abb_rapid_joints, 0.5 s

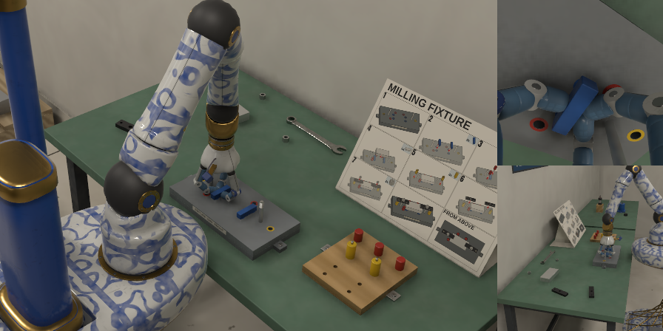R joints 3 30 26 130 -29 25 -44, 381 122 29, -1 2 -100, 0 100 2, 9, tips 0 -19 132, 7 7 130, -6 7 131. Torso joints 575. Base. Camera -577 -969 1196, 56 58 -60, 74 -67 4
MoveAbsJ [3.3,30.3,26.2,130.3,-28.7,24.9,-44.0], vmax, fine, tool0;
g_MoveTo 9.2;
Set_thumb [0.0,-18.9,131.7];
Set_index [6.8,7.0,130.3];
Set_middle [-6.0,6.9,130.9];
Set_torso [574.9];
Set_base [0.0,0.0,0.0];

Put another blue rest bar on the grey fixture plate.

MoveAbsJ [3.8,30.0,26.5,130.5,-28.5,25.0,-44.4], vmax, fine, tool0;
Set_thumb [0.0,-19.9,131.8];
Set_index [7.7,7.2,130.4];
Set_middle [-7.1,7.1,131.0];
Set_base [0.1,-0.2,0.0];
